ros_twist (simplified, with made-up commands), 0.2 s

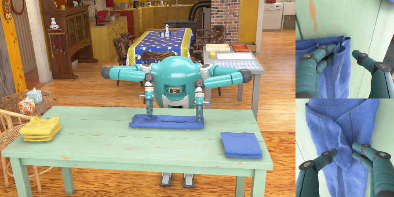R 442 -151 839, 30 0 -95, -95 -1 -30, 32, tips 0 -25 146, 12 24 147, -12 24 147. L 507 183 825, 56 1 -83, 83 0 56, 32, tips 0 25 145, 12 -24 147, -12 -24 146. Base. Camera 2314 183 1661, -92 -17 -35, -16 99 -4

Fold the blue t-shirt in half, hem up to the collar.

right_twist: {linear: {x: -0.029, y: -0.002, z: 0.058}, angular: {x: 0.01, y: 0.08, z: 0.00}}
right_gripper: {position: 0.033}
right_thumb: {thumb_x: 0.000, thumb_y: -0.006, thumb_z: -0.001}
right_index: {index_x: 0.000, index_y: 0.000, index_z: 0.000}
right_middle: {middle_x: 0.000, middle_y: 0.000, middle_z: 0.000}
left_twist: {linear: {x: -0.030, y: 0.004, z: 0.051}, angular: {x: 0.02, y: 0.13, z: 0.00}}
left_gripper: {position: 0.033}
left_thumb: {thumb_x: 0.000, thumb_y: 0.000, thumb_z: 0.000}
left_index: {index_x: 0.000, index_y: 0.000, index_z: 0.000}
left_middle: {middle_x: 0.000, middle_y: 0.000, middle_z: 0.000}
cmd_vel: {linear: {x: 0.000, y: 0.000}, angular: {z: 0.00}}
